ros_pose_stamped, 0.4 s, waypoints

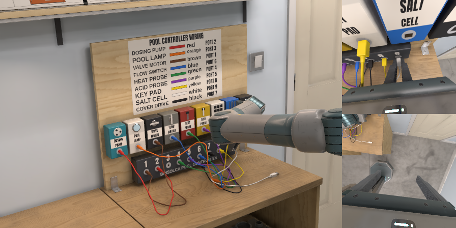R 424 -379 560, 0 0 -100, 0 -100 0, 128. L 810 14 61, 55 1 -84, 2 -100 0, 14. Base. Camera -643 1184 783, 82 -49 -29, -53 -85 -5
right_pose: {position: {x: 0.4238, y: -0.3785, z: 0.5599}, orientation: {x: -1.000, y: 0.001, z: 0.000, w: 0.001}}
right_gripper: {position: 0.1280}
left_pose: {position: {x: 0.8097, y: 0.0136, z: 0.0610}, orientation: {x: -0.958, y: -0.009, z: -0.287, w: 0.004}}
left_gripper: {position: 0.0139}
base: {forward: 0.0000, left: 0.0000, turn_left: 0.000}

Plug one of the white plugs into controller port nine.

right_pose: {position: {x: 0.4240, y: -0.3787, z: 0.5599}, orientation: {x: -1.000, y: 0.001, z: 0.001, w: 0.001}}
left_pose: {position: {x: 0.8249, y: 0.0137, z: 0.0612}, orientation: {x: -0.957, y: -0.010, z: -0.289, w: 0.002}}
left_gripper: {position: 0.0004}
base: {forward: 0.0001, left: 0.0000, turn_left: 0.000}
